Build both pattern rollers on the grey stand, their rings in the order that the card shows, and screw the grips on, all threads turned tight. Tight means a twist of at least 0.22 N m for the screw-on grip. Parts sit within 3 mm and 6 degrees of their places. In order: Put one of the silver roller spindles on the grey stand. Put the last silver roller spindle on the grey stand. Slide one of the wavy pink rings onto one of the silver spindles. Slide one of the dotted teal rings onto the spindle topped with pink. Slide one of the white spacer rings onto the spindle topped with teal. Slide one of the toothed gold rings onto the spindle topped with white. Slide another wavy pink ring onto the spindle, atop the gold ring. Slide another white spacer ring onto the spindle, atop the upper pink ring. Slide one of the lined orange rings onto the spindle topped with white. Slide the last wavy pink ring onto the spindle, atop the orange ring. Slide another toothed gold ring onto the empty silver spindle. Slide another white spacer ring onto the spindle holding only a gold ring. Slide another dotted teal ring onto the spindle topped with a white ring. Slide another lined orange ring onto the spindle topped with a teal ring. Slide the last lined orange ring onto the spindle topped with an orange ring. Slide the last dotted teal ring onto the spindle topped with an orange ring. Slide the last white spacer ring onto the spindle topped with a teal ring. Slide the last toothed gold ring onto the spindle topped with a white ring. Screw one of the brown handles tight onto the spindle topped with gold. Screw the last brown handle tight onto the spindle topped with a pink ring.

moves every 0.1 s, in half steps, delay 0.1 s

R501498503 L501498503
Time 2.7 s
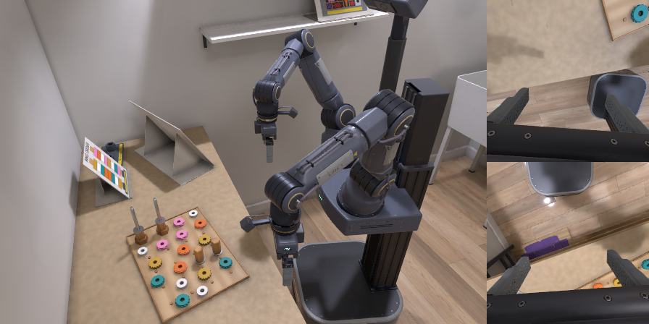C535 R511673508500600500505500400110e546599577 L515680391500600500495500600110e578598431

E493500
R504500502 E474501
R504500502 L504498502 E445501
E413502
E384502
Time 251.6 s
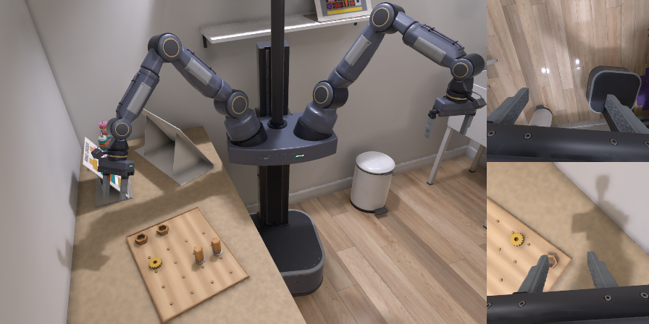C535 R382687465486587453404500529054e427586543 L659657500500600500400500491110e617576562

R568558432497480501500
R570562433498480499500e484542449
R569562435500478500500e486546445
R565562437500478500500e490550442
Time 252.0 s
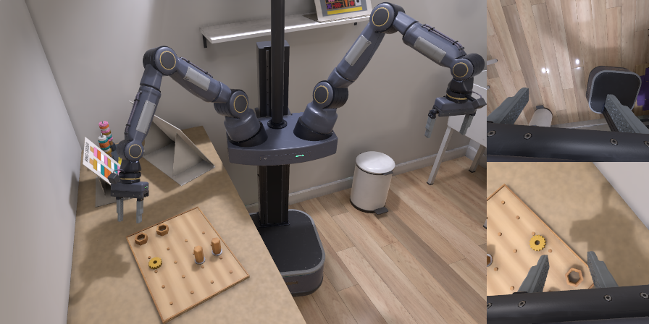C535 R397700450493587451401501514054e424594532 L659657500500600500400500491110e617576562

R565562437499480502500e497552442
R561564442499480502500e498556444
R553560451498482499500
R535546469498486499500
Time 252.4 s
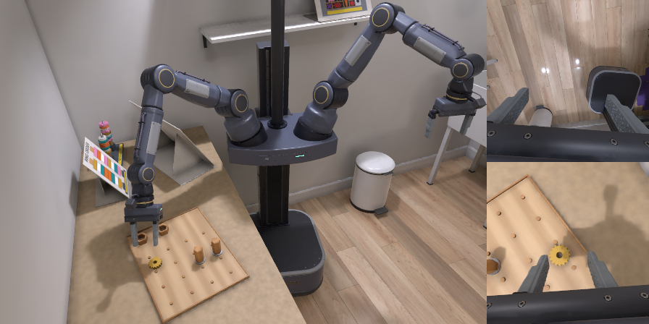C535 R410714437500587450400500499054e423605520 L659657500500600500400500491110e617576562

R519530485500492500500
R509514496500496500500
R502504501
hold
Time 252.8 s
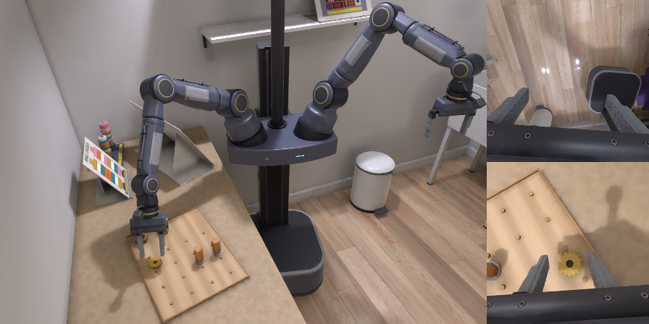C535 R414720433503587450400500494054e422612515 L659657500500600500400500491110e617576562

hold
hold
hold
R501498503
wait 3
R500506504
R500516504
R498532504
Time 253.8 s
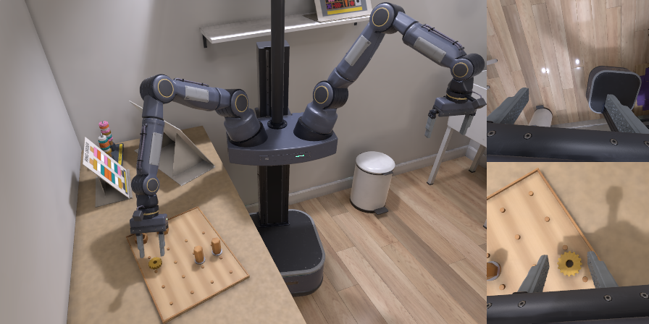C535 R413720434503587450400500494054e422612515 L659657500500600500400500491110e617576562

R499540502
R499534502
R499520502500500500460
R499510502500500500460
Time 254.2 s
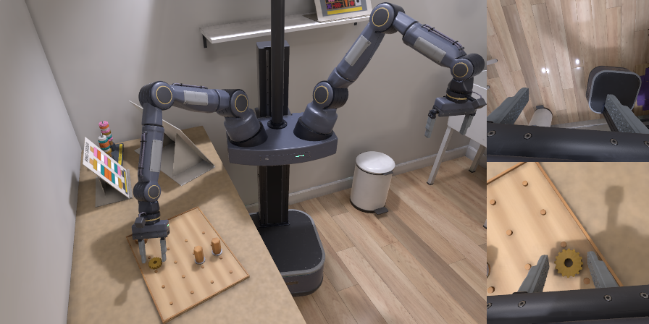C535 R413728434503587450400500494054e420617514 L659657500500600500400500491110e617576562

R502504501500500500460
hold
hold
R501498503499500502460
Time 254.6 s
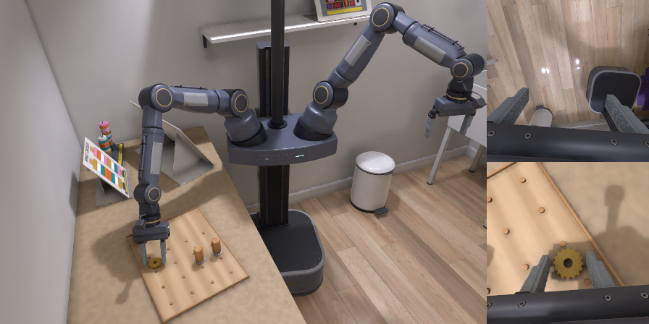C535 R413729434503587451400500494043e420619513 L659657500500600500400500491110e617576562

R501498503500500500490
R501500503500500500490
R499500502500500500490
hold
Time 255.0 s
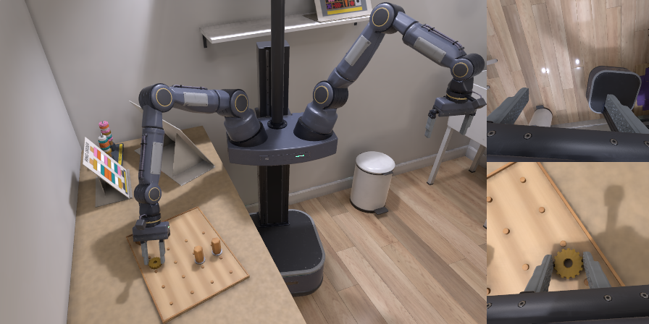C535 R413729434503587450400500494043e420619513 L659657500500600500400500491110e617576562

hold
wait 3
R501486503
R498474504
R492462516498504499500
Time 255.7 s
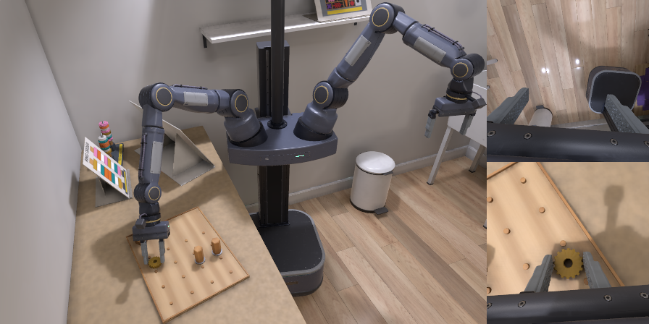C535 R413728434503587450400500494043e420618513 L659657500500600500400500491110e617576562

R480458533498510499500
R464458558500516500500
R453464579500520500500
R447468592500522500500
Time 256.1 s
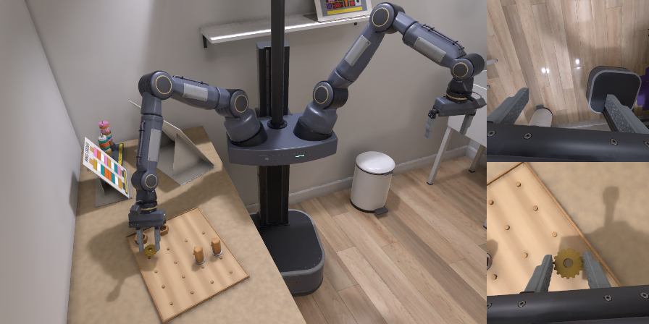C535 R408720443499587450400500502043e420610519 L659657500500600500400500491110e617576562

R447472592500520500500
R445472595500522500500
R445472595500522500500
R446472593500522500500
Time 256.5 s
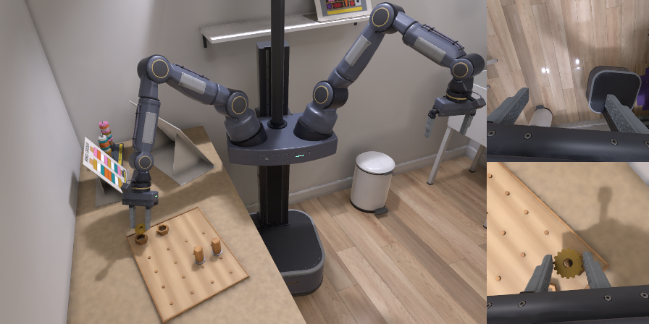C535 R396714462491586450402500518043e417601533 L659657500500600500400500491110e617576562

R446474593500520500500
R446474596501520498500
R445472598501520498500
R446472593500522500500e503478570
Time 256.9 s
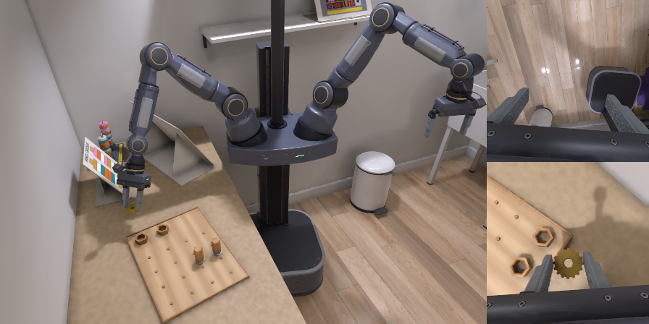C535 R385709482484587453406501533043e416595548 L659657500500600500400500491110e617576562

R446474593500522500500
R447474594500520500500
R446472593500520500500
R446474593500522500500
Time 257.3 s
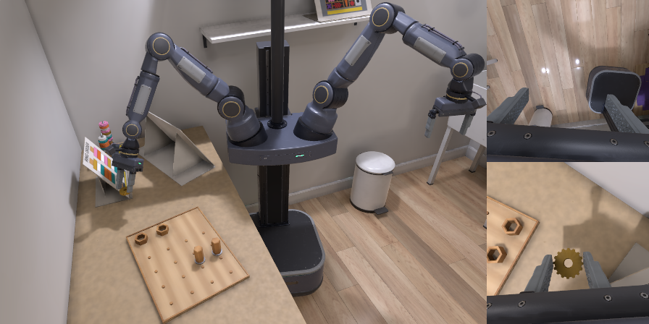C535 R373703502477587456412500547043e418590562 L659657500500600500400500491110e617576562

R445474595500522500500
R446474596500520500500
R446472596500520500500e516490542
R446472596500522500500e514492537
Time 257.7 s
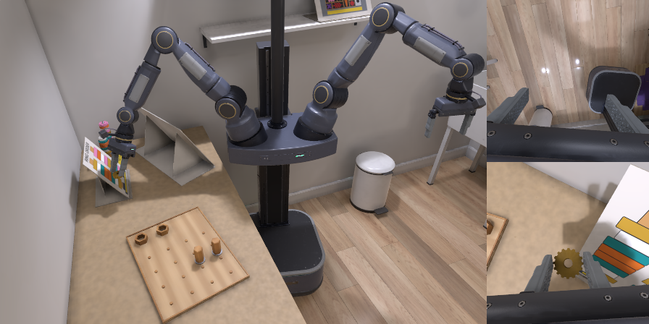C535 R362698521471587460420501560043e421587572 L659657500500600500400500491110e617576562

R445474595500522500500e514492521
R445474595500522500500e512490504
R446474596502522501500e508492493
R446472596502522501500e504494488
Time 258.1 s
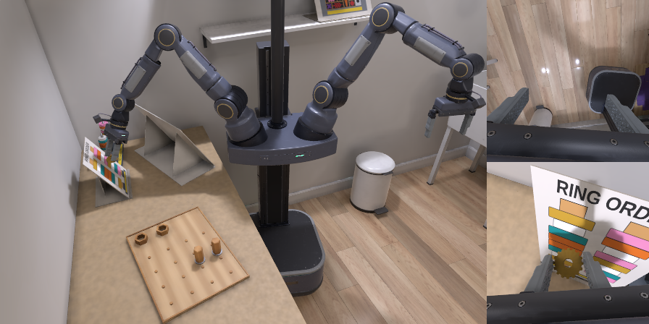C535 R351692541465587465430501572043e424586577 L659657500500600500400500491110e617576562

R446474596500522500500e498500487
R447474594500520500500e490506488
R446474596500520500500e487510491
R446472596502522501500e483514498
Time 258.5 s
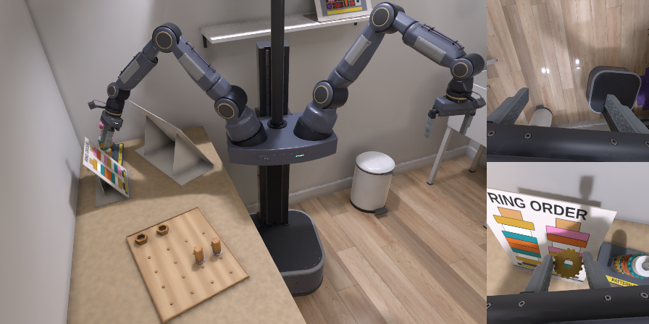C535 R339687561460587471442500582043e423586575 L659657500500600500400500491110e617576562

R447476594501522503500e480518508
R449482591499522502500e478522516
R456488583500520500500e477526517
R469500558500516500500
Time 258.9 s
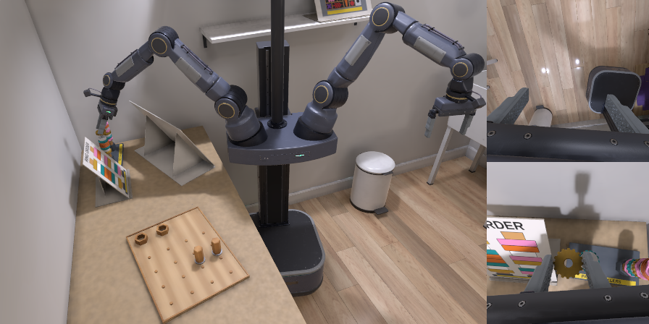C535 R328682580455587477456501590043e419589576 L659657500500600500400500491110e617576562

R484508534502512501500
R492508514
hold
hold
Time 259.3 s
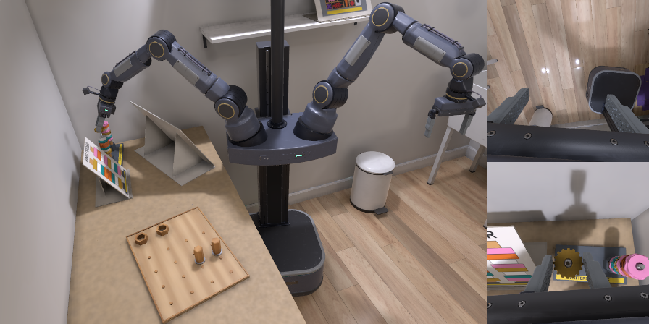C535 R325684586454587481462500592043e416593578 L659657500500600500400500491110e617576562

hold
hold
hold
R503498499
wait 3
R500506500
R501516498
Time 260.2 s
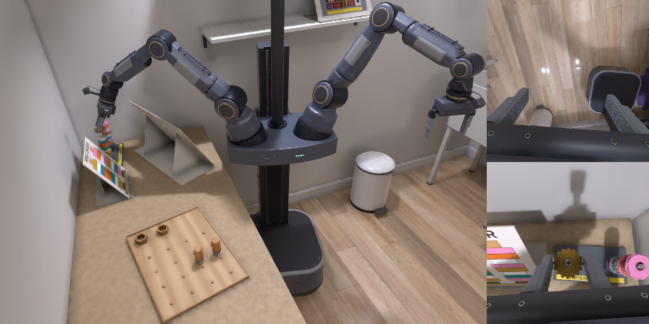C535 R325683586454587481462500592043e416593578 L659657500500600500400500491110e617576562

R501528498
R502532501
R502528501
R502520501500500500513
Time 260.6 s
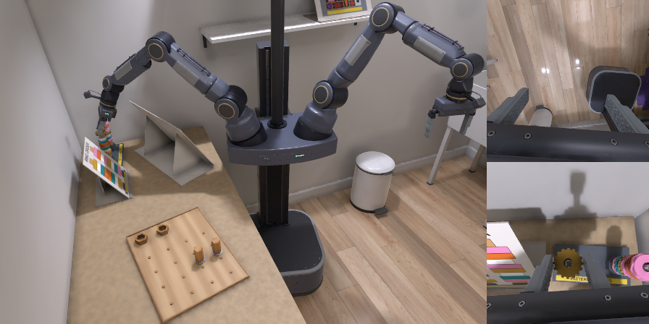C535 R325689586454587481462500592043e415595578 L659657500500600500400500491110e617576562

R502510501
R502506501
hold
hold
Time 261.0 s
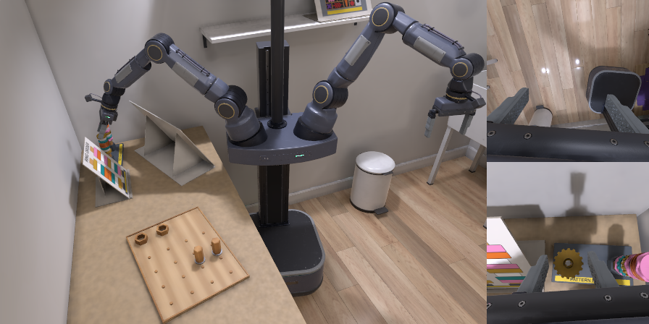C535 R325692586454587481462500592056e414596579 L659657500500600500400500491110e617576562

hold
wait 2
R502486501
R505474496500498500486
R525474475501490498500
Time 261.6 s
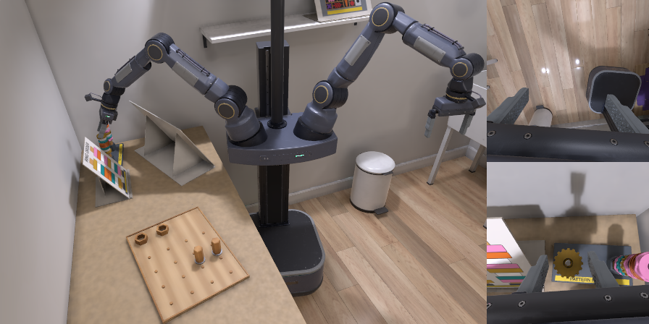C535 R325690586454587481462500592056e414596579 L659657500500600500400500491110e617576562

R549482451501480494500
R563490438503474495500
R566496436503474495500
R562498440503476495500
